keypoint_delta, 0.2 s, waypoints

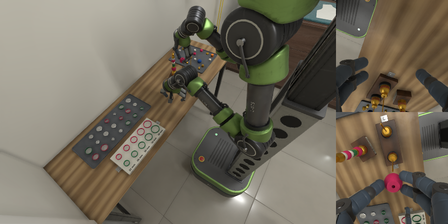R 30 576 737, 0 100 1, 72 1 -69, 21, tips 0 -19 145, 12 19 146, -12 19 146. L -20 694 574, 6 96 27, -97 0 24, 71, tips 0 45 145, 12 -43 146, -12 -43 147. Base. Camera 1629, -7 82 56, 100 8 0

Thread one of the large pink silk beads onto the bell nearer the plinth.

R500504501511501488491501508t500503499i500497499m500497499 L500500500496500501505500499t500500500i500500500m500500500 B500500500
